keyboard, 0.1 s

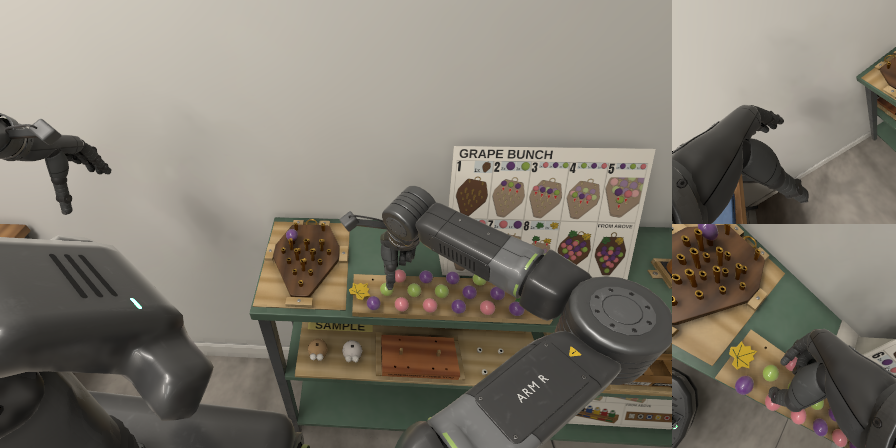R 99 636 496, -2 95 -31, 5 31 95, 23, tips 15 20 125, 15 73 126, 6 43 74, -10 40 66, -21 39 59. L -478 424 549, 0 100 0, -11 0 -99, 96, tips 15 12 123, 21 -106 124, 4 -106 125, -13 -107 122, -28 -104 102. Base. Camera 714, -2 70 72, 100 2 0

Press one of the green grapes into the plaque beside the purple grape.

-
